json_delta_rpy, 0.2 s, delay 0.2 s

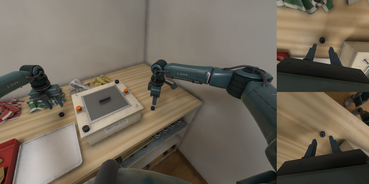R 536 -213 85, 1 0 -100, -88 48 -1, 42. L 613 332 86, 0 1 -100, 14 -99 -1, 42. Base. Camera 112 -19 534, 74 -17 -65, -22 -98 0

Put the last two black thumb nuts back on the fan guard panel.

{"right": {"position": {"x": 0.8, "y": 1.3, "z": -9.2}}, "left": {"position": {"x": 0.4, "y": 0.7, "z": -9.9}}}
